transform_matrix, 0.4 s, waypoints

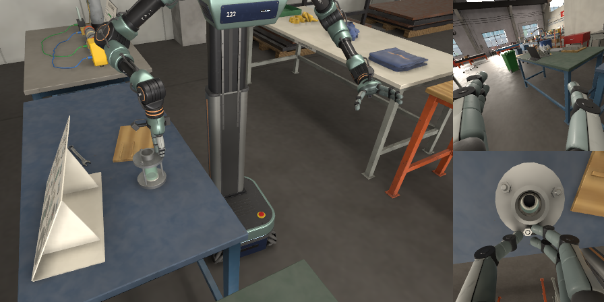R 310 -416 130, 0 0 -100, -100 0 0, 12, tips 0 -17 147, 12 13 148, -12 10 146. L 467 380 248, 91 -40 -7, -41 -87 -28, 126, tips 0 75 145, 12 -74 147, -12 -74 147. Base. Camera 1243 -519 808, -75 29 -60, 36 93 0
right matrix: -0.004 -1.000 0.003 0.310 -1.000 0.004 0.001 -0.416 -0.001 -0.003 -1.000 0.130; gripper: 0.012; thumb: 0.000 -0.017 0.147; index: 0.012 0.013 0.148; middle: -0.012 0.010 0.146
left matrix: -0.050 -0.406 0.913 0.467 -0.282 -0.871 -0.402 0.380 0.958 -0.278 -0.071 0.248; gripper: 0.126; thumb: 0.000 0.075 0.145; index: 0.012 -0.074 0.147; middle: -0.012 -0.074 0.147
base: 0.000 0.000 0.000

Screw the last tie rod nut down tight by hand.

right matrix: -0.721 -0.693 0.001 0.315 -0.693 0.721 0.000 -0.418 -0.001 -0.001 -1.000 0.128; gripper: 0.000; thumb: 0.000 -0.007 0.144; index: 0.012 0.008 0.146
left matrix: -0.050 -0.406 0.913 0.467 -0.282 -0.871 -0.403 0.380 0.958 -0.277 -0.071 0.248
base: 0.000 0.000 0.001
